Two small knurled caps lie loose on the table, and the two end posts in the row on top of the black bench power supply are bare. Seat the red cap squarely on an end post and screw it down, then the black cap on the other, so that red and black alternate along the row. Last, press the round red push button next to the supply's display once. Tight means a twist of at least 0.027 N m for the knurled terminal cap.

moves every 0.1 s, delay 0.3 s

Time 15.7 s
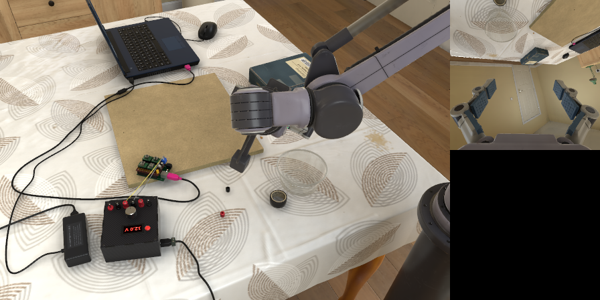C544 R523614394525560576414477546106

hold
R496502498
R491506496
R485510493
R482513492500501501500
R480516491
R480519491
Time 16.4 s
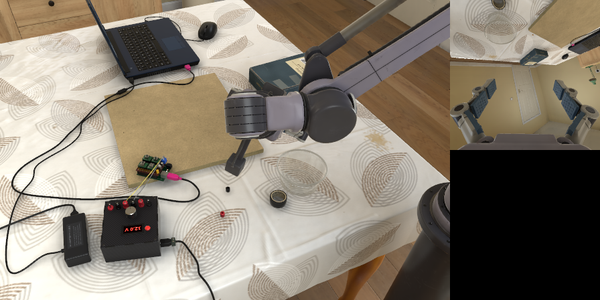C544 R520615393525560576414477546106

R479521491499500501500
R479524491497501503460
R480527492492501504460
R482528493486501506460
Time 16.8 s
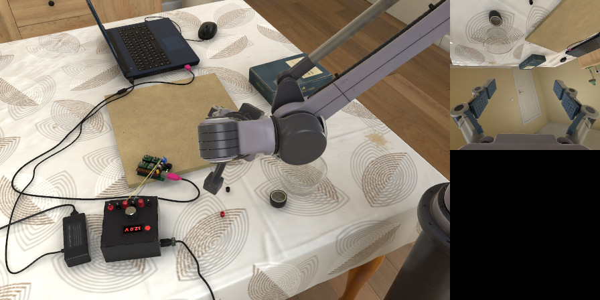C544 R512623389525560576415476547106

R484530495481501507460
R486531496478500508460
R489532498476500509472
R492532499475501509500
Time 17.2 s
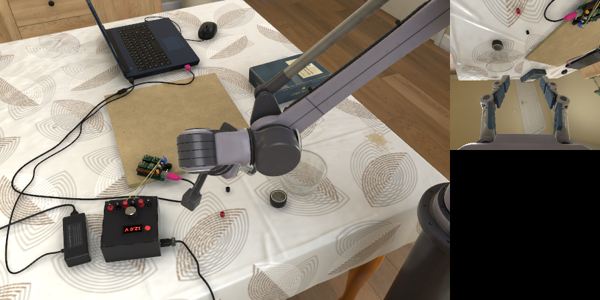C544 R504634385522572566417478552058

R494531500476501509500
R495529501476501509500
R497528501478501508500
R498526502480500507500
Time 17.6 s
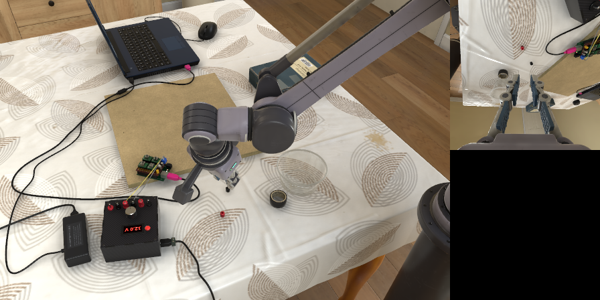C544 R499648385512592537420487559022

R499523501485500505500
R500519501490500503500
R500513500495500502500
hold
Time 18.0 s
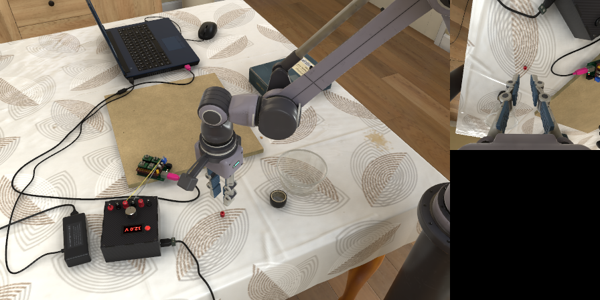C544 R498660385502600507422498562022

R500501500
hold
hold
R499503500
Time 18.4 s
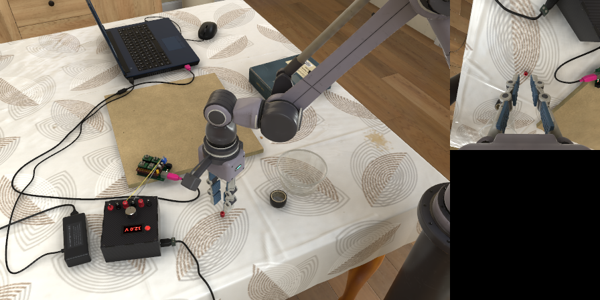C544 R498665385500600500422500562022

R498508499
R498513499
R498516500
R499516500
R500514500
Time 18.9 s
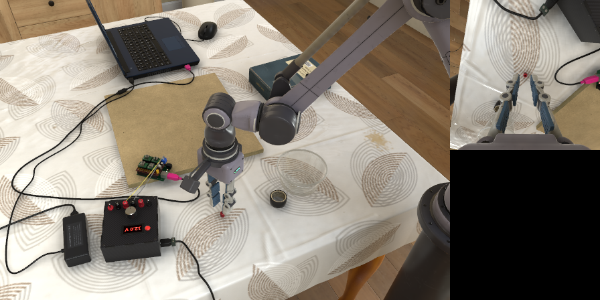C544 R497667385500600500422500562022

R500509500
R500504500
hold
R500500500500500500478
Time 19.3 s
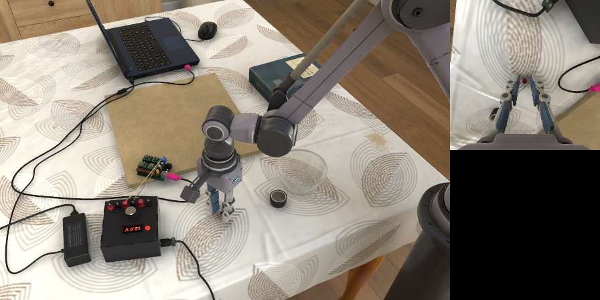C544 R497674385500600500422500562022

hold
hold
hold
hold
